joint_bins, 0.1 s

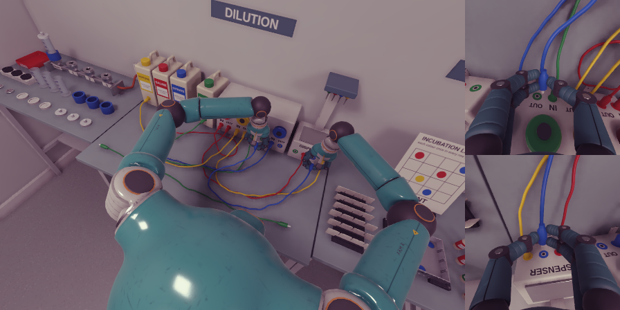R joints 91 41 -68 75 84 -81 -43, 587 -93 81, 14 10 -98, -9 99 9, 8, tips 0 -13 144, 12 13 146, -12 12 146. L joints 83 49 -60 91 74 -89 -21, 555 147 84, 20 -2 -98, -20 98 -6, 9, tips 0 14 145, 12 -12 147, -12 -11 146. Torso joints 471. Base. Camera -86 -55 784, 58 28 -76, 52 -85 8

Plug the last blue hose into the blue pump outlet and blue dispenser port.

128 126 128 121 128 129 121 0 128 128 128 128 128 128 128 128 128 132 114 126 113 125 130 126 0 128 127 127 128 128 128 128 128 128 128 128 128 128
